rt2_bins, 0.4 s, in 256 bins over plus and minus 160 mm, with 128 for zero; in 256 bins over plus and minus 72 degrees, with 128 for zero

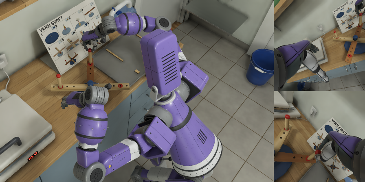R 611 -123 218, 0 0 -100, 97 24 0, 8, tips 15 29 125, 15 61 126, 7 44 63, -10 42 56. L 375 279 336, 0 0 -100, -100 0 0, 96, tips 15 12 123, 21 -106 124, 4 -106 125, -13 -107 122. Base. Camera -130 843 1465, 25 -55 -80, -86 -50 8

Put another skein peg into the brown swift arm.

0 129 128 121 128 128 128 255 128 128 128 128 128 128 128 128 128 128 128 128 128 128 128 128 128 128 0 128 128 128 128 128 128 128 128 128 128 128 128 128 128 128
